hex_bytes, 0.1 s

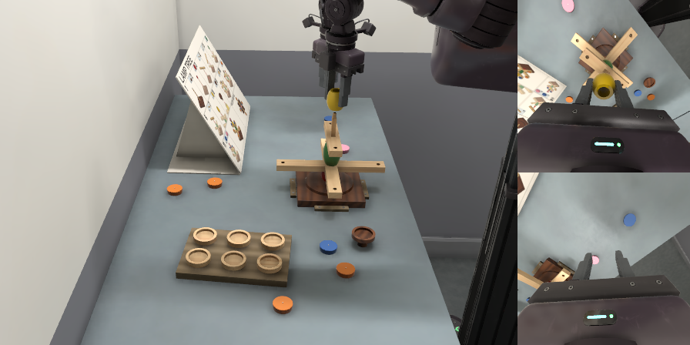R 198 593 1496, 0 100 0, 66 0 75, 43. L 180 521 1208, 0 100 0, 55 0 -83, 38. Base. Camera 764, 0 51 86, 100 -1 0

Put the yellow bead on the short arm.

8008008008008008009BD7E38138077EE7E5801BE5800800800
